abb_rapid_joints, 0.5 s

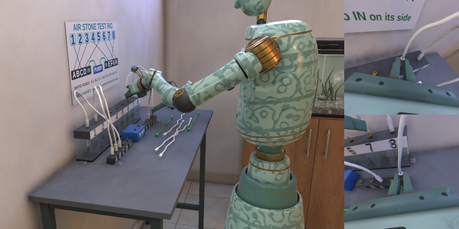R joints 40 37 -59 108 14 -65 79, 577 -144 862, 85 16 -50, 18 -98 -1, 10. L joints 63 8 -59 76 36 -54 46, 677 -49 955, 75 -45 -49, -51 -86 0, 10. Torso joints 309. Base. Camera 117 1405 1304, 22 -93 -28, -97 -23 0
T_ROB_R: MoveAbsJ [40.2,36.6,-58.9,107.9,13.7,-64.9,79.4], vmax, fine, tool0;
T_ROB_R: g_MoveTo 10.0;
T_ROB_L: MoveAbsJ [62.9,8.4,-59.3,76.5,36.0,-54.4,46.3], vmax, fine, tool0;
T_ROB_L: g_MoveTo 10.1;
Set_torso [308.8];
Set_base [0.0,0.0,0.0];

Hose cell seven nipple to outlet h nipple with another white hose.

T_ROB_R: MoveAbsJ [39.4,35.8,-60.1,104.5,10.2,-61.4,80.3], vmax, fine, tool0;
T_ROB_R: g_MoveTo 0.4;
T_ROB_L: MoveAbsJ [61.6,7.9,-60.1,73.7,33.8,-50.7,45.4], vmax, fine, tool0;
T_ROB_L: g_MoveTo 0.0;
Set_base [0.0,-0.1,0.0];
